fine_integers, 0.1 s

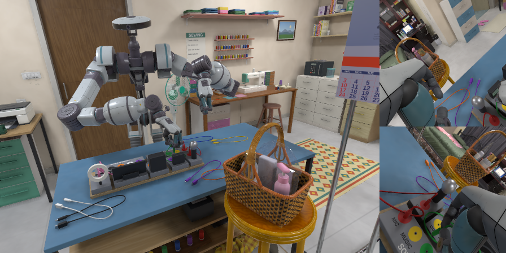R 612 161 85, 8 -8 -99, 77 64 1, 0, tips 24 49 134, 28 69 135, 9 55 82. L 638 328 265, 1 0 -100, -100 0 -1, 9, tips 24 -37 133, 26 -79 136, 8 -54 92. Base. Camera 1617 83 576, -92 16 -35, 19 98 -4
61199,16124,8482,12885,27525,-584,0,2359,4862,13355,2771,6890,13539,865,5470,8223,63826,32795,26500,-22216,22118,-44,910,2402,-3703,13338,2615,-7891,13567,849,-5414,9243,0,0,0

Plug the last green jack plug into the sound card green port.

60468,15255,8482,12891,27513,-541,39,2445,5272,13189,2826,6572,13365,868,5469,8234,63807,32762,26476,-22217,22121,-52,939,2398,-3711,13337,2615,-7888,13560,848,-5408,9232,-2,10,-4
